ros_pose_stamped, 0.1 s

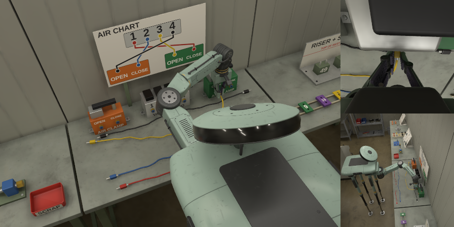R 738 -259 902, 3 0 -100, 2 -100 0, 14. Base. Camera -269 303 1996, 65 -19 -73, -36 -93 -7
pose: {position: {x: 0.7381, y: -0.2592, z: 0.9024}, orientation: {x: -1.000, y: -0.008, z: -0.014, w: 0.001}}
gripper: {position: 0.0138}
base: {forward: 0.0000, left: 0.0000, turn_left: 0.000}

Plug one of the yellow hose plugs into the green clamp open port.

pose: {position: {x: 0.7373, y: -0.2594, z: 0.9026}, orientation: {x: -1.000, y: -0.008, z: -0.015, w: 0.000}}
gripper: {position: 0.0300}
